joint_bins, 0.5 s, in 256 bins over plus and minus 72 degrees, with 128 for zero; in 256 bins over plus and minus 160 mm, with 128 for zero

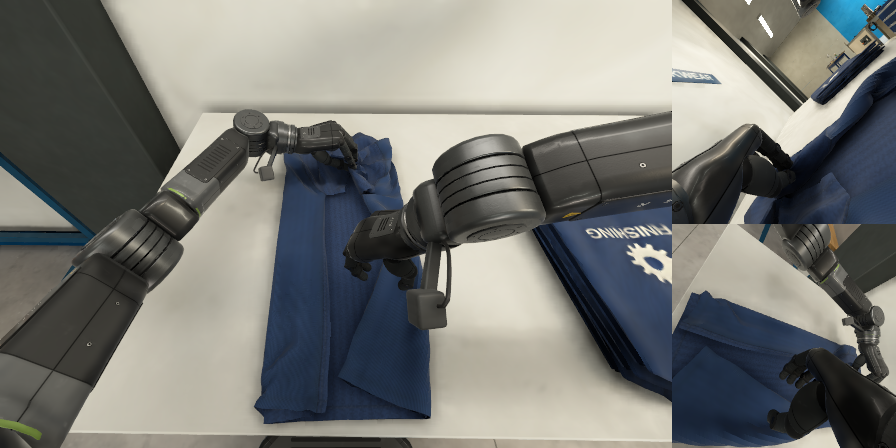R joints 124 39 -106 135 -95 58 -147, 344 -71 91, 0 -24 -97, 44 87 -22, 46, tips 15 16 124, 21 77 125, 4 78 125, -13 78 122, -28 80 109. L joints 74 13 -55 46 124 -60 -86, 651 -33 51, 15 -61 -78, 0 79 -61, 0, tips 16 -38 125, 21 -51 126, 7 -49 126, -12 -47 122, -28 -49 110. Torso joints 191. Base. Head 0 43. Camera 151 0 467, 62 0 -79, 0 -100 0

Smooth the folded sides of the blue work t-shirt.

128 126 128 128 128 128 128 124 128 128 128 128 128 128 128 128 128 128 128 128 128 128 128 128 128 128 128 128 128 128 0 128 128 128 128 128 128 128 128 128 128 128 128 128 128 128 128 128 128 128 128 128
